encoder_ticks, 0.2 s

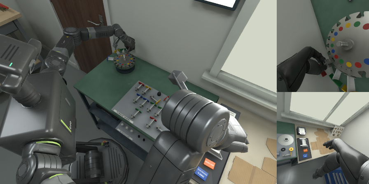R joints 120 45 -71 78 -98 102 -148, 501 -285 541, 0 0 -100, 100 0 0, 96, tips 15 -12 123, 21 106 124, 4 106 125, -13 107 122, -28 104 102. L joints 55 79 -63 67 87 -49 -50, 447 668 102, -3 48 -88, -87 42 26, 0, tips 15 -39 125, 24 -54 126, 6 -55 125, -10 -43 56, -22 -42 51. Torso joints 341. Base. Camera 299 -385 943, 12 58 -80, 98 -22 -1
3416,2559,1243,2940,931,3213,361,96,15,-12,123,21,106,124,4,106,125,-13,107,122,-28,104,102,2673,2947,1330,2810,3035,1493,1477,0,15,-39,125,24,-54,126,6,-55,125,-10,-43,56,-22,-42,51,341,0,0,2048

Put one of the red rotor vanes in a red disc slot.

3416,2559,1243,2940,931,3213,361,96,15,-12,123,21,106,124,4,106,125,-13,107,122,-28,104,102,2670,2948,1329,2812,3036,1496,1479,0,17,-57,118,22,-44,123,5,-48,122,-10,-43,56,-21,-41,52,341,0,0,2048
